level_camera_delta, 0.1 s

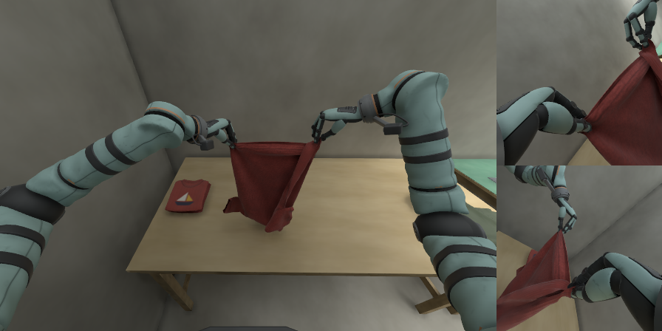R 194 230 408, -26 95 15, -83 -30 47, 0, tips 10 37 104, 18 40 105, 3 42 106. L -46 252 421, 40 88 26, -39 42 -82, 0, tips 13 -35 106, 19 -44 106, 4 -38 105. Base. Head 0 36. Camera 683, 0 62 78, 100 0 0

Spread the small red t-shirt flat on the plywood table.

R507506501501505500500t508535479i497477487m501487492 L499486492502498506500t504461477i495527485m501512492 B500500500
